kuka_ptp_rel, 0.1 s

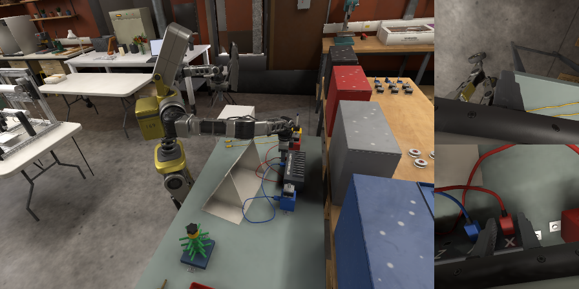R joints 89 30 -112 61 100 -70 62, 565 -243 924, 0 -1 -100, 54 84 -1, 33. L joints 90 74 -84 115 93 -96 -82, 379 329 1062, 0 1 -100, 84 -55 0, 0. Torso joints 483. Base. Camera 73 -1121 1719, 13 81 -57, 97 -23 -10

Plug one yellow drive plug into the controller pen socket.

R: PTP_REL {A1 0.77, A2 0.50, A3 0.13, A4 1.29, A5 -0.11, A6 -0.55, A7 0.72}
